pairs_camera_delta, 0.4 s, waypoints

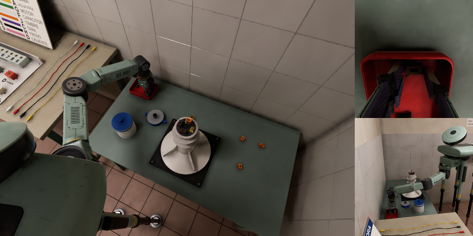R -181 -171 1251, 3 47 88, -41 81 -42, 33. Base. Camera 1029, -3 -47 -88

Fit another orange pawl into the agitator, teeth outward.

position x=-8 y=-21 z=-43
